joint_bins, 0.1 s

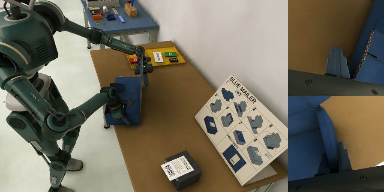R joints 58 34 -83 98 -143 71 70, 515 -122 879, 45 2 -89, 2 -100 -1, 9. L joints 46 34 -49 59 -78 59 -73, 593 184 890, 26 -72 -64, -94 -34 0, 0. Torso joints 478. Base. Camera 601 -931 1763, -1 75 -66, 100 6 4

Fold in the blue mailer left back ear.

128 128 128 128 128 128 128 5 121 138 127 148 125 122 138 0 128 128 128 128
